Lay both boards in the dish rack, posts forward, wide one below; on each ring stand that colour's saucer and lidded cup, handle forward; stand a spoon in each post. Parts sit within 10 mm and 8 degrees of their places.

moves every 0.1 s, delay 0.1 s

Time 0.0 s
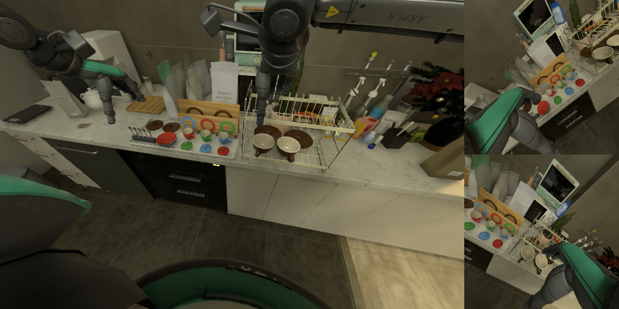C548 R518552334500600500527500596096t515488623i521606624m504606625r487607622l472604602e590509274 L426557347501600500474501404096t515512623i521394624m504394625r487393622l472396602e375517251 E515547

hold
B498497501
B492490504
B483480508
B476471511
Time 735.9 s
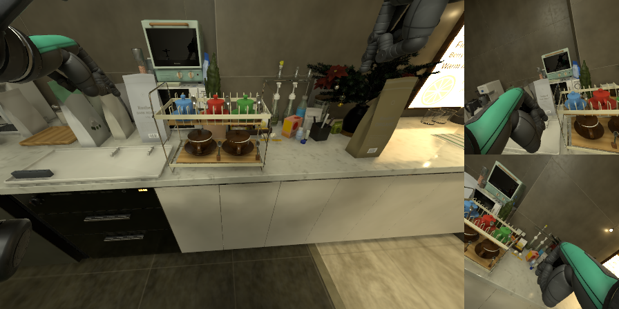C537 R556509324501593538501462593000t521544581i518547624m506543574r490540566l478538560e620520249 L439520331516580558543547423000t521456580i518453624m506457574r490460566l478461559e399568276 E500530

L502485493492512513500e479463494
L503484493492513513500e482463493
L503485493493513513500e484465492
L503486494493513513500e488470494
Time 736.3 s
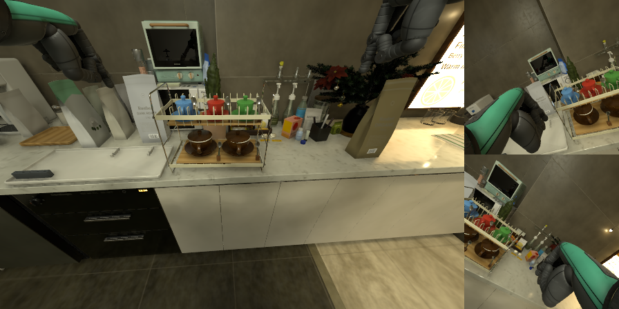C537 R556509324501593538501462593000t521544581i518547624m506543574r490540566l478538560e620520249 L440515328509588547520544413000t521456580i518453624m506457574r490460566l478461559e390553274 E500530

L503487494494512512500e494473497
L502489496495509509500e497479498
L502493497496506506500e498487499
L501496498498503503500e499492499
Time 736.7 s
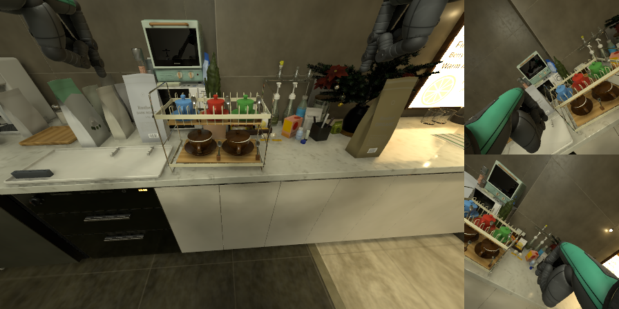C537 R556509324501593538501462593000t521544581i518547624m506543574r490540566l478538560e620520249 L441510325502592539501539408000t521456580i518453624m506457574r490460566l478461559e387541273 E500530

hold
hold
hold
L491507508500499495500e487503483
L482514516500499489500e479512471
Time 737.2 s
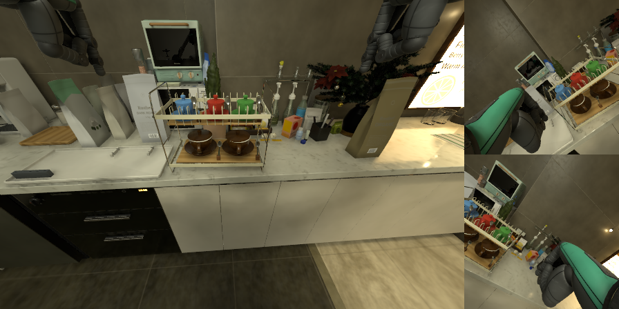C537 R556509324501593538501462593000t521544581i518547624m506543574r490540566l478538560e620520249 L441510325501593538499538407000t521456580i518453624m506457574r490460566l478461559e387539272 E500530

L472522523500498484500e475520461
L469525526501498481500e481525463
L467527528501498480500e485527464
L468527529501498479500
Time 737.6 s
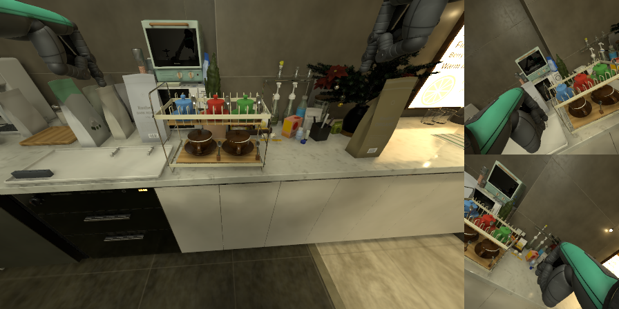C537 R556509324501593538501462593000t521544581i518547624m506543574r490540566l478538560e620520249 L432517333518591538508537407000t521456580i518453624m506457574r490460566l478461559e379546260 E500530

L468527529501498479500
L469528529501498480500
L470528529501498480500
L472528530500497480500
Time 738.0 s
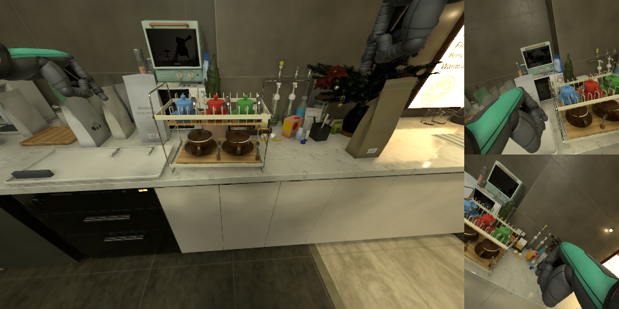C537 R556509324501593538501462593000t521544581i518547624m506543574r490540566l478538560e620520249 L419529347545580540522533408000t521456580i518453624m506457574r490460566l478461559e376558248 E500530

L477528531500497480500
L482528532500498480500
L489527533501498480500
L493526535501497480500
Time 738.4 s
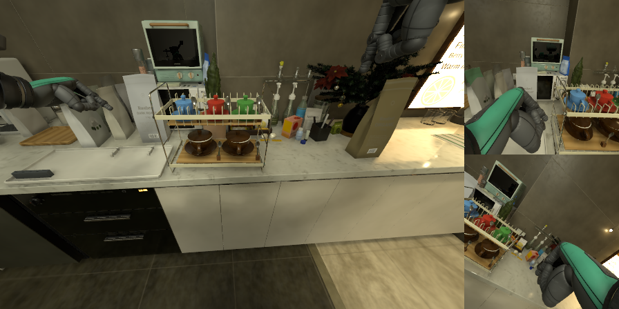C537 R556509324501593538501462593000t521544581i518547624m506543574r490540566l478538560e620520249 L411539359565564541533525409000t521456580i518453624m506457574r490460566l478461559e381569251 E500530

L499526536501497480500
L503526537501498480500
L507526538501498480500
L508525538501497480500
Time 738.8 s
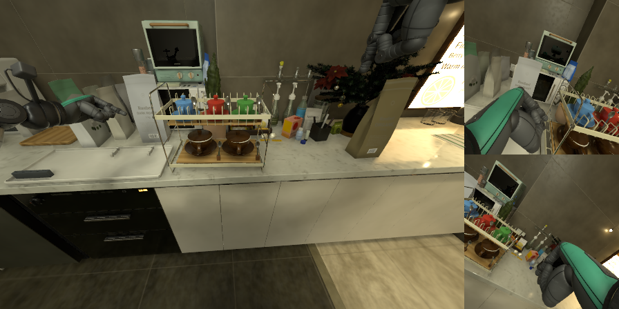C537 R556509324501593538501462593000t521544581i518547624m506543574r490540566l478538560e620520249 L411548372577547543540517410000t521456580i518453624m506457574r490460566l478461559e387575257 E500530

L509525538500497480500
L510524537500497480500
L517521534501498484500
L524517528501498488500
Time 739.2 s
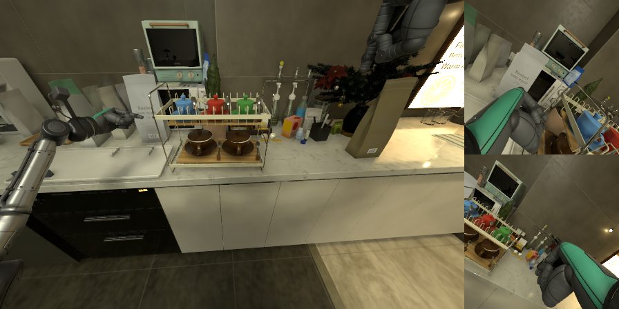C537 R556509324501593538501462593000t521544581i518547624m506543574r490540566l478538560e620520249 L415557387586523546546504411000t521456580i518453624m506457574r490460566l478461559e399581266 E500530

L529510520
L529505513500499498500
L527502509
L524502507
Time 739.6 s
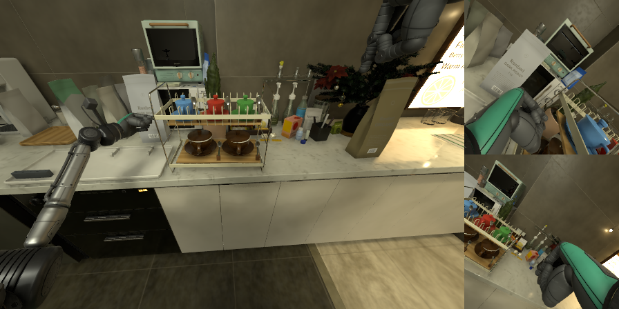C537 R556509324501593538501462593000t521544581i518547624m506543574r490540566l478538560e620520249 L425562396587514547547500412000t521456580i518453624m506457574r490460566l478461559e407583272 E500530

L515501504
hold
hold
hold
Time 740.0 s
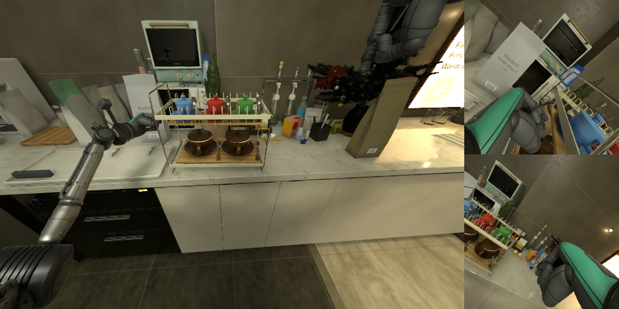C537 R556509324501593538501462593000t521544581i518547624m506543574r490540566l478538560e620520249 L432563398587514547548500412000t521456580i518453624m506457574r490460566l478461559e410583273 E500530

hold
hold
L503498499
L505498499
L507498499
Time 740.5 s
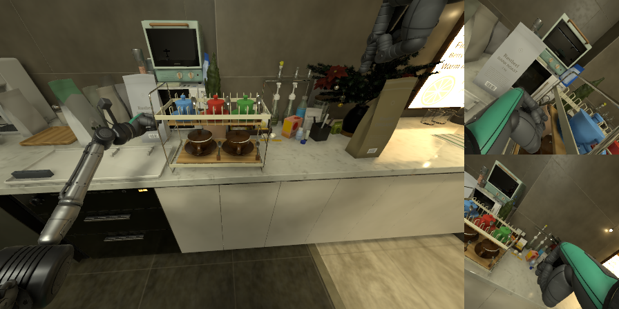C537 R556509324501593538501462593000t521544581i518547624m506543574r490540566l478538560e620520249 L432563398587514547548500412000t521456580i518453624m506457574r490460566l478461559e410583273 E500530

L506499499
L505499499
L504499500
L503499500
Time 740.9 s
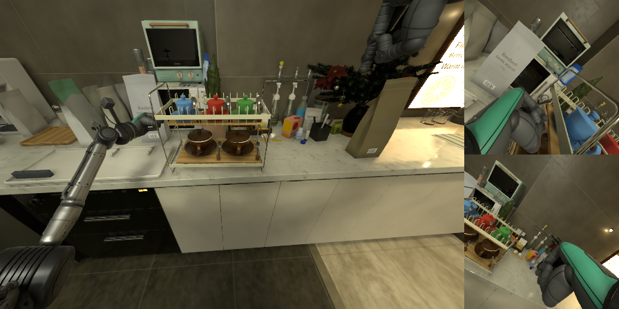C537 R556509324501593538501462593000t521544581i518547624m506543574r490540566l478538560e620520249 L435563398587514547548500412000t521456580i518453624m506457574r490460566l478461559e410584273 E500530

L502499500
L502500499
hold
L501500500
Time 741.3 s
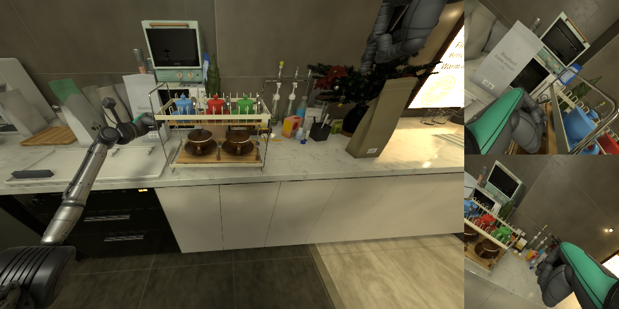C537 R556509324501593538501462593000t521544581i518547624m506543574r490540566l478538560e620520249 L435562398587514547548500412000t521456580i518452624m506457574r490460566l478461559e411584273 E500530

hold
Li499500500
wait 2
Li500499500
hold
L501500500
hold
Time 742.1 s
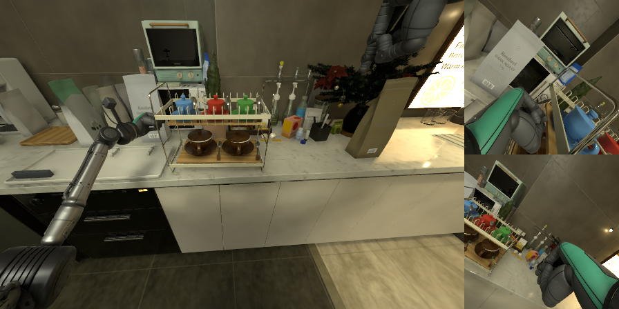C537 R556509324501593538501462593000t521544581i518547624m506543574r490540566l478538560e620520249 L436563398587514547548500412000t521456580i518454624m506457574r490460566l478461559e411584273 E500530

Li499497501
hold
Li499497501
Li499497501
L501500500
L502500500
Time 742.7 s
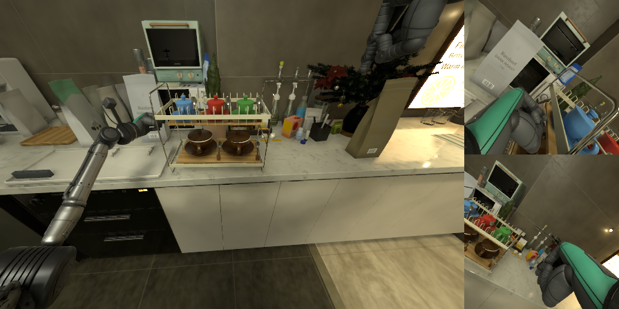C537 R556509324501593538501462593000t521544581i518547624m506543574r490540566l478538560e620520249 L436563398587514547548500412000t521456580i517451625m506457574r490460566l478461559e411584273 E500530

hold
L503500500i500501500
hold
L503500500
hold
Li500502499
hold
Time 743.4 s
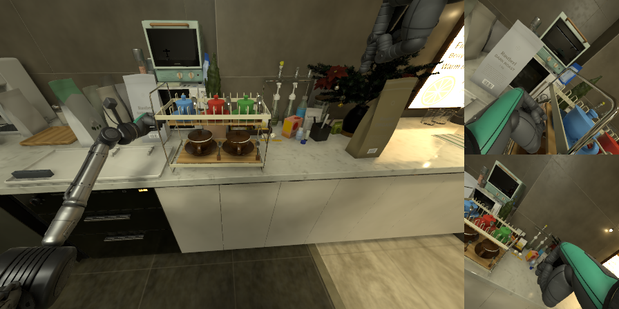C537 R556509324501593538501462593000t521544581i518547624m506543574r490540566l478538560e620520249 L436563398587514547548500412000t521456580i517450625m506457574r490460566l478461559e411584273 E500530

hold
Li499499500
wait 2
L503499500i501505499
L503500500
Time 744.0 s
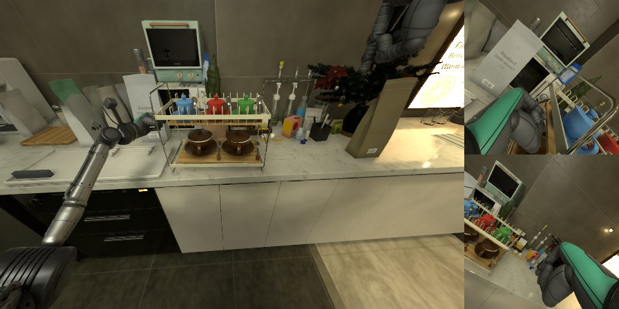C537 R556509324501593538501462593000t521544581i518547624m506543574r490540566l478538560e620520249 L436563398587514547548500412000t521456580i517449625m506457574r490460566l478461559e411584273 E500530

L503500500i501506498
L503499500
hold
Li501505498
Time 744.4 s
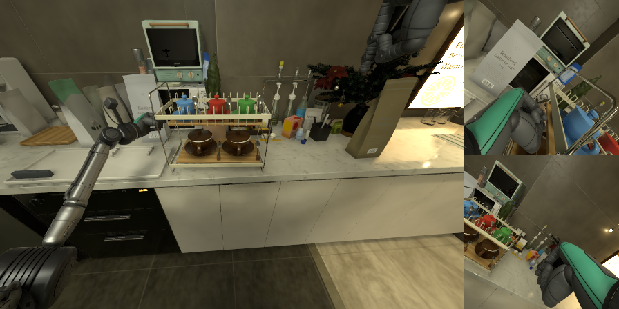C537 R556509324501593538501462593000t521544581i518547624m506543574r490540566l478538560e620520249 L437563398587514547548500412000t521456580i517452624m506457574r490460566l478461559e411584273 E500530

Li501505498
Li501505498
hold
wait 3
Li500501499
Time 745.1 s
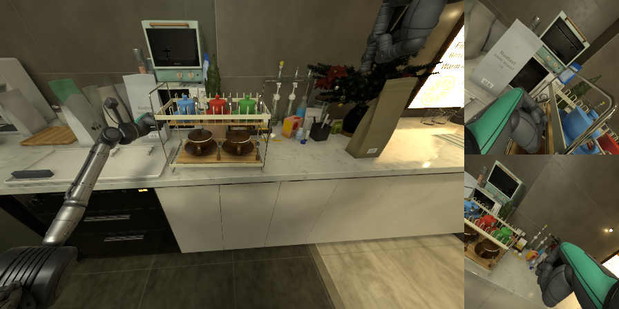C537 R556509324501593538501462593000t521544581i518547624m506543574r490540566l478538560e620520249 L437563398587514547548500412000t521456580i518456623m506457574r490460566l478461559e411584273 E500530

Li500501500
hold
hold
Li499497500
Li499498500
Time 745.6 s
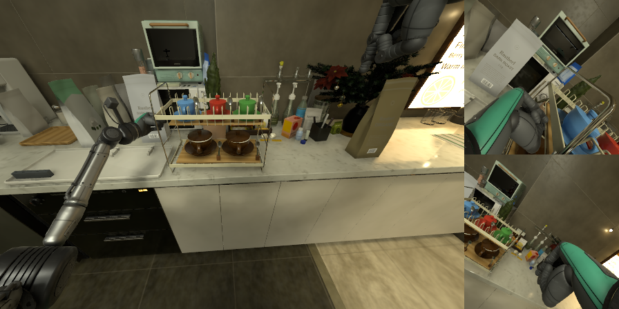C537 R556509324501593538501462593000t521544581i518547624m506543574r490540566l478538560e620520249 L437562398587514547548500412000t521457580i518455623m506457574r490460566l478461559e411584273 E500530

hold
hold
Li500498501
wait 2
Li499498501
hold
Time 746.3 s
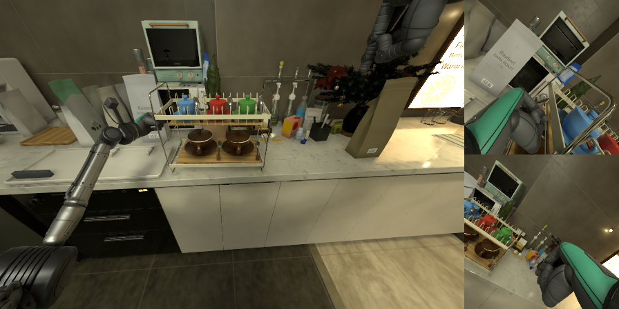C537 R556509324501593538501462593000t521544581i518547624m506543574r490540566l478538560e620520249 L437562398587514547548500412000t521456580i517454624m506457574r490460566l478461559e411584273 E500530

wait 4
R503506506500500506500 L498500500
R505512512500501511500 L496500500
R508519518500501516500 L495500500
R509521521500501519500 L495500500
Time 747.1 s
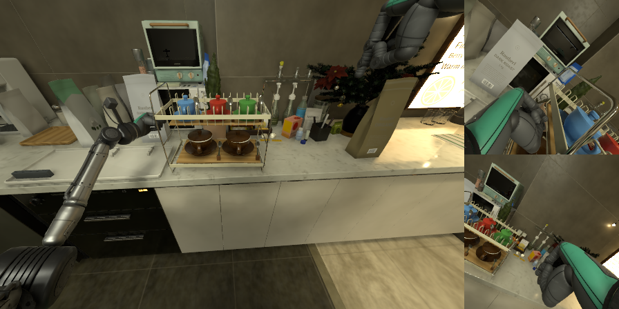C537 R557512327492592538505463593000t521544581i518547624m506543574r490540566l478538560e621522248 L436563398587514547548500412000t521456580i517454624m506457574r490460566l478461559e411584273 E500530

R510524523500501521500
R509524524501502522500 L498499499
R509524523501502522500
R509524523501502521500
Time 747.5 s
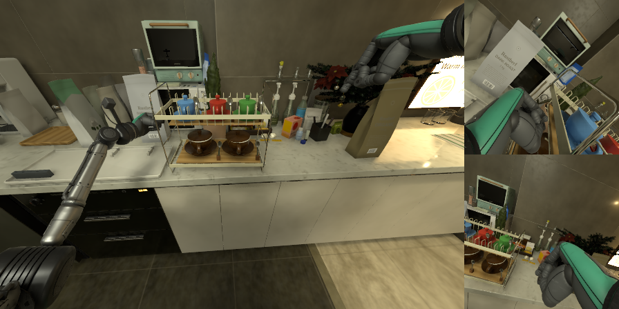C537 R560522336467586538517465592000t521544581i518547624m506543574r490540566l478538560e624529242 L435563398587514547548500412000t521456580i517454624m506457574r490460566l478461559e411584273 E500530

R509525524500502521500
R507525526500502521500
R506526528501502521500
R503527530501502521500
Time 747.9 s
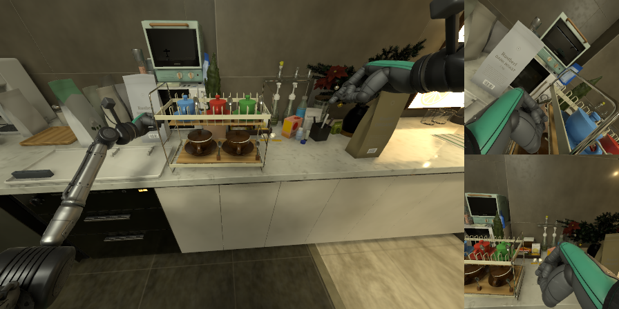C537 R562531346444573540529472592000t521544581i518547624m506543574r490540566l478538560e626534238 L435562398587514547548500412000t521456580i517454624m506457574r490460566l478461559e410584273 E500530

R500528533501502521500
R497529537501502521500
R493530543501502520500
R488531547501502520500e489506536
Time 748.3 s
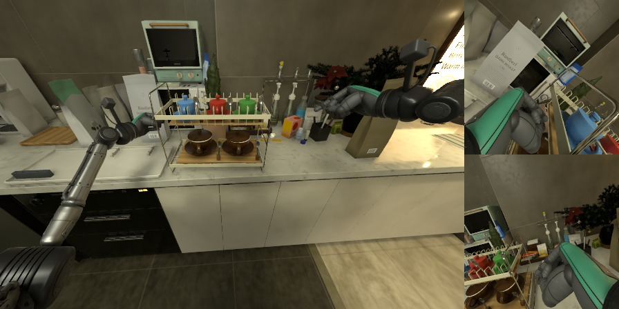C537 R561542360427554542538481591000t521544581i518547624m506543574r490540566l478538560e625537241 L435562398587514547548500412000t521456580i517454624m506457574r490460566l478461559e410584273 E500530

R485531550501502520500
R484531550501502520500
R484532551500502519500
R483530549501502519500
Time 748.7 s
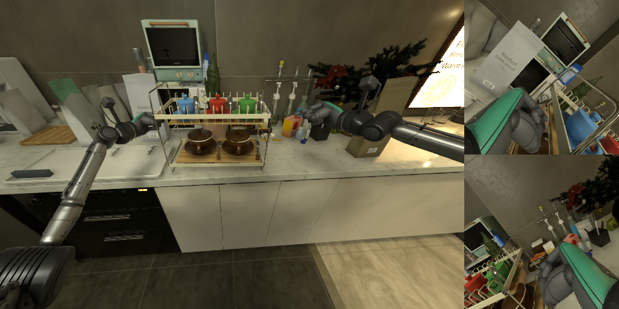C537 R554556382415529544544493590000t521544581i518547624m506543574r490540566l478538560e617542261 L435562398587514547548500412000t521456580i517454624m506457574r490460566l478461559e410584273 E500530

R478523542501502515500
R473517532500501510500
R471509520500501505500
R471504512 L501499499
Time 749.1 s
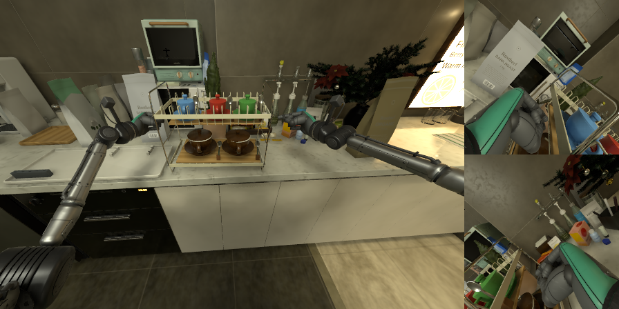C537 R546563394412515544545499589000t521544581i518547624m506543574r490540566l478538560e609550272 L435562398587514547548500412000t521456580i517454624m506457574r490460566l478461559e410584273 E500530

R474503507500501501500 L503499499
R477500506
R483501503 L503500500
R489500501
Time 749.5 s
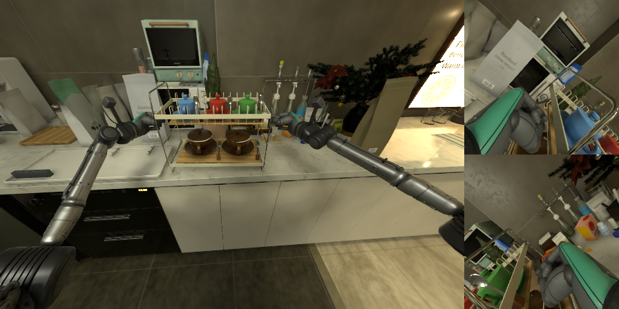C537 R536564398412514545546500589000t521544581i518547624m506543574r490540566l478538560e601561276 L436562398587514547548500412000t521456580i517454624m506457574r490460566l478461559e411584273 E500530

R493499500 L502500500
R494499500
R495499500
R496499500
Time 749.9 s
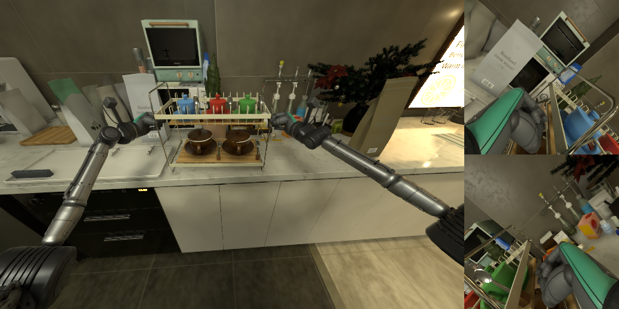C537 R533564398412514545546500589000t521544581i518547624m506543574r490540566l478538560e598564277 L436562398587514547548500412000t521456580i517454624m506457574r490460566l478461559e411584273 E500530

R496499499
R496500499
R496500499i499501500
R496500500
